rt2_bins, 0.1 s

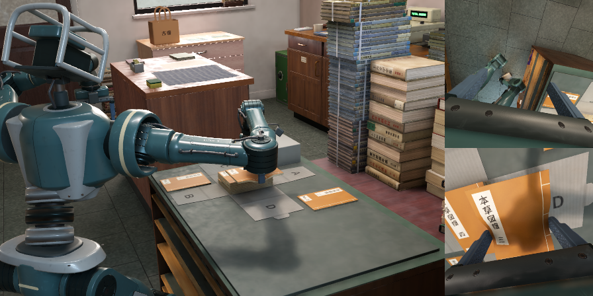R 372 -422 90, 0 1 -100, -73 -68 0, 103. L 369 154 225, 0 0 -100, 67 -74 0, 110. Base. Camera -1055 -912 726, 87 36 -34, 37 -93 -5

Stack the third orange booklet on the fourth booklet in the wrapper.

0 142 138 128 128 128 128 19 128 128 128 128 128 128 0 128 128 128
